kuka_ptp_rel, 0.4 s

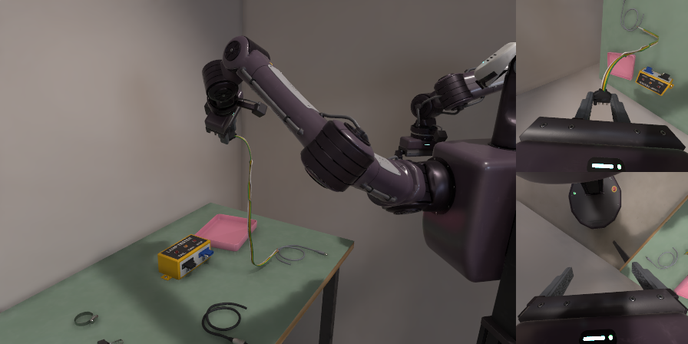R joints 157 9 -109 115 -48 56 -153, 305 41 282, 0 0 -100, 0 100 0, 110. L joints 57 134 -34 94 -69 51 143, 322 578 423, 71 -16 -69, -54 50 -67, 32. Torso joints 672. Camera -655 690 643, 93 -18 -31, -19 -98 2

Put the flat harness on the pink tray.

L: PTP_REL {A1 -2.50, A2 -2.11, A3 8.71, A4 -1.70, A5 2.34, A6 -4.93, A7 5.90}
L: GRIP(1.0)
